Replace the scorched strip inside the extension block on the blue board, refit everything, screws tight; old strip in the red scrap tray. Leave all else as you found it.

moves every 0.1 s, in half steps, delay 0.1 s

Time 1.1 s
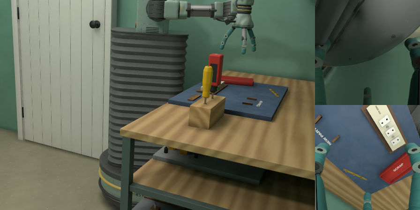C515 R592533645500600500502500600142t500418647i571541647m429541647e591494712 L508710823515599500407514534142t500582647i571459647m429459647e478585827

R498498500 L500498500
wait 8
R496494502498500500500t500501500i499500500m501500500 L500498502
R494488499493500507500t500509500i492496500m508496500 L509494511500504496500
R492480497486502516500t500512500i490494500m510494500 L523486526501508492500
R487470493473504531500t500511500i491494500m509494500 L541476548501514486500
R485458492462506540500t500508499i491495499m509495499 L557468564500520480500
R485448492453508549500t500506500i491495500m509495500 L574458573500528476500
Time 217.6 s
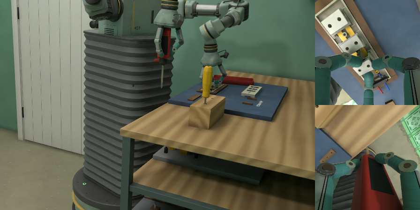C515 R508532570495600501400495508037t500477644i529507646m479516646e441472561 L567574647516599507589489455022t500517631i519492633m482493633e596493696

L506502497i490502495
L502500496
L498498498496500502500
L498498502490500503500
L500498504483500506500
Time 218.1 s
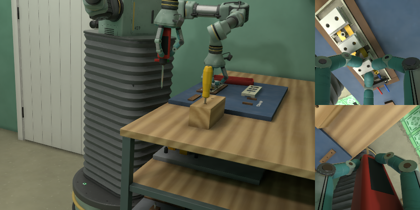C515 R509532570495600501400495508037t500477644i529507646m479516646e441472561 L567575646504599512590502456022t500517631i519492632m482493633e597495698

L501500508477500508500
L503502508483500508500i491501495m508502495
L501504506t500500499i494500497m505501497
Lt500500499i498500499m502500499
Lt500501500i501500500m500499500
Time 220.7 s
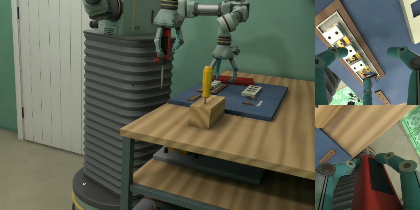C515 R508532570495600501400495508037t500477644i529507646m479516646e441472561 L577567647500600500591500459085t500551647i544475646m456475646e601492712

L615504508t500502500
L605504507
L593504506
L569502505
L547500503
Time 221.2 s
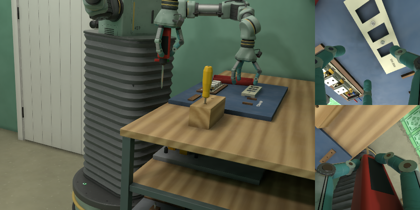C515 R508532570495600501400495508037t500477644i529507646m479516646e441472561 L603568648499600500591501459093t500555647i547473647m453473646e601492717

L523498504
L508498503
hold
hold
L498508500
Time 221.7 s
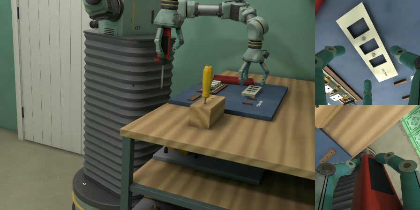C515 R508532570495600501400495508037t500477644i529507646m479516646e441472561 L609569648500600500591500459093t500555647i547473647m453473646e601493717

L498520500
L500532500
L500536502
L500534502
L498524502
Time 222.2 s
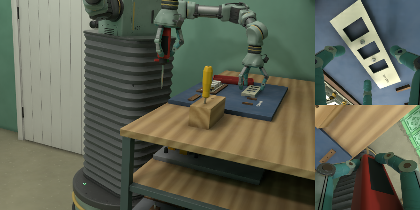C515 R508532570495600501400495508037t500477644i529507646m479516646e441472561 L610575648500600500591500459093t500555647i547473647m453473646e601496716

L498514502
hold
hold
Lt500496500i496502500m504502500
Lt500488498i489506498m511506498
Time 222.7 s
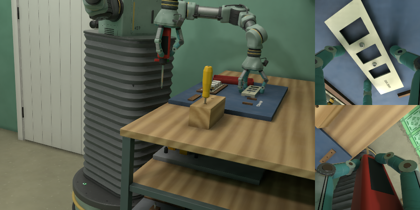C515 R508532570495600501400495508037t500477644i529507646m479516646e441472561 L610578648500600500591500459093t500555647i547473647m453473646e601498716

hold
Lt500489494i489506493m510506493
Lt500497501i497503501m503503501
Lt500491501i493506501m507507501
Lt500486500i489510501m513510501
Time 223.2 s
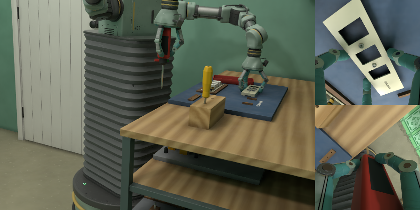C515 R508532570495600501400495508037t500477644i529507646m479516646e441472561 L610578648500600500591500459074t500547645i537477644m462477644e601498716

Lt500484498i487511498m514511498
Lt500482497i487512497m514512497
Lt500483497i489512497m509512497
Li490512497
Li491513497m508512497
Rt500525486m534480476
Li492514497m507513497
L498494502
L498482502
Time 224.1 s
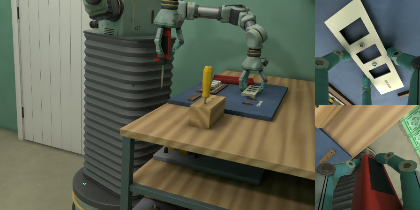C515 R508532570495600501400495508037t500477644i529507646m479516646e441472561 L610578648500600500591500459068t500547646i533479646m467479646e601498716

L496466502i493514497m506513497
L490454503
L476450504
L449462509i494513497m505513498
L421476514
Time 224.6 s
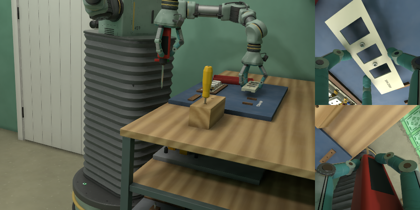C515 R509532570495600501400495508037t500477644i529507646m479516646e441472561 L608571648500600500591500459068t500548646i533479646m467480645e601494717

L397490519
L385494518i495514498m504513498e500494500
L381498518
L381498518
L389498518
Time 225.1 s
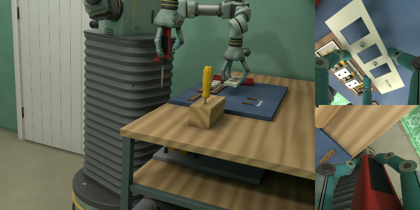C515 R508532570495600501400495508037t500477644i529507646m479516646e441472561 L586568652501600500591499459068t500548646i534480646m467480646e601492719

L403498516
L429502513
L453504509
L477504506
hold
